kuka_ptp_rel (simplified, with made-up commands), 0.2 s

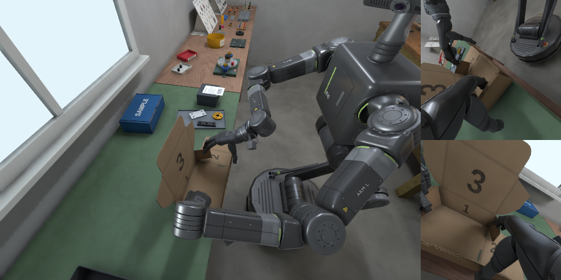R joints 74 -6 -88 88 24 -93 104, 475 160 869, 18 16 -97, 97 -18 15, 96, tips 15 -17 121, 21 111 121, 4 111 123, -12 111 119, -28 109 99. L joints 55 45 -29 60 83 -98 -110, 534 395 845, 27 5 -96, 29 95 14, 74, tips 15 -2 125, 23 -91 126, 6 -92 125, -10 -40 64, -21 -39 60. Torso joints 263. Base. Camera 457 626 1489, 8 -66 -74, -99 -12 0

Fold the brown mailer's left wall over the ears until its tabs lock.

R: PTP_REL {A1 -0.09, A2 0.09, A3 0.08, A4 0.06, A5 -0.12, A6 0.27, A7 0.11}
L: GRIP(74.1)
L: SET_index({index_x 0.1, index_y -0.7, index_z -1.1})
